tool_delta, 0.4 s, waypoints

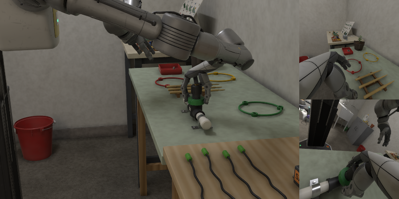R 157 424 1344, 1 100 0, -79 1 62, 56, tips 13 14 134, 27 86 136, 6 87 136, -11 46 61. L 0 322 1639, 61 79 2, 3 0 -100, 74, tips 11 -6 134, 26 -96 135, 7 -96 135, -11 -43 71. Camera 500, -1 30 95, 100 2 0

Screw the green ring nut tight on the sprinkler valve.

R499501499499501396511t500496500i499505500m501507500r500498510 L500499500500500500501t500500500i500501501m500500500r500500500
